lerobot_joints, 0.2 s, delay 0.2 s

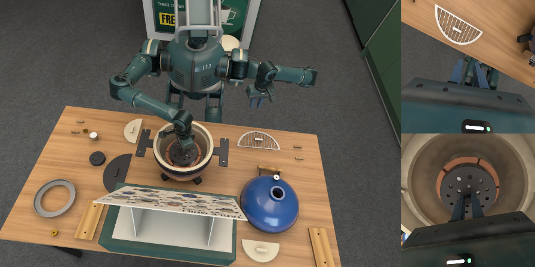R joints 107 12 -97 80 -74 89 -52, 479 2 914, 1 1 -100, -87 -50 -2, 15. L joints 119 80 -77 133 -56 114 -104, 257 303 1001, 1 0 -100, 25 -97 1, 24. Torso joints 258. Base. Camera 1034 78 1879, -56 -1 -83, -10 99 5
{"right_j1.pos": 106.7, "right_j2.pos": 11.5, "right_j3.pos": -96.6, "right_j4.pos": 80.5, "right_j5.pos": -73.9, "right_j6.pos": 88.6, "right_j7.pos": -52.0, "right_grip.pos": 14, "left_j1.pos": 119.2, "left_j2.pos": 79.9, "left_j3.pos": -77.5, "left_j4.pos": 133.0, "left_j5.pos": -56.3, "left_j6.pos": 114.4, "left_j7.pos": -104.0, "left_grip.pos": 22, "t1.pos": 257.6, "forward.pos": 0.0, "left.pos": 0.0, "turn_left.pos": 0.0}

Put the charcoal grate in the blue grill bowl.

{"right_j1.pos": 106.3, "right_j2.pos": 11.7, "right_j3.pos": -96.8, "right_j4.pos": 80.8, "right_j5.pos": -74.2, "right_j6.pos": 88.1, "right_j7.pos": -51.8, "right_grip.pos": 0, "left_j1.pos": 119.2, "left_j2.pos": 80.0, "left_j3.pos": -77.4, "left_j4.pos": 133.1, "left_j5.pos": -56.3, "left_j6.pos": 114.4, "left_j7.pos": -104.0, "left_grip.pos": 22, "t1.pos": 257.8, "forward.pos": 0.0, "left.pos": -0.1, "turn_left.pos": 0.0}
